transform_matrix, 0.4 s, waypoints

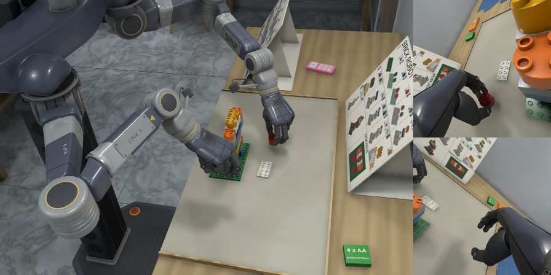R 439 -166 180, 0 0 -100, 100 0 0, 43, tips 15 18 124, 24 75 125, 6 76 125, -10 40 66, -21 39 59. L 542 110 58, 0 0 -100, -63 77 0, 23, tips 16 -27 124, 24 -66 125, 6 -63 125, -10 -43 56, -22 -42 51. Base. Camera 667 -898 976, -24 71 -67, 97 24 -9
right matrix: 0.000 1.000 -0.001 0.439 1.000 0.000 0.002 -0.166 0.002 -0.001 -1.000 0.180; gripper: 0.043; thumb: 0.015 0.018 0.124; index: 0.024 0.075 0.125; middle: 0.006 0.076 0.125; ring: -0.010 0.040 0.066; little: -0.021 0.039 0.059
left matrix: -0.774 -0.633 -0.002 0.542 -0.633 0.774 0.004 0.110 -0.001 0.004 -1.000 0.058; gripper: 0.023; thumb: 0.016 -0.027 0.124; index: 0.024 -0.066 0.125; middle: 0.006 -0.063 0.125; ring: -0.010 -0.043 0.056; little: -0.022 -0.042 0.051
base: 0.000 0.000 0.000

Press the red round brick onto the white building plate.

right matrix: 0.009 1.000 0.000 0.438 1.000 -0.009 0.001 -0.165 0.001 0.000 -1.000 0.181; middle: 0.005 0.075 0.125
left matrix: -0.998 -0.070 -0.002 0.535 -0.070 0.998 -0.003 0.057 0.002 -0.003 -1.000 0.058; gripper: 0.008; thumb: 0.019 -0.058 0.111; index: 0.021 -0.049 0.119; middle: 0.006 -0.049 0.118; little: -0.021 -0.041 0.051
base: 0.000 0.000 -0.001
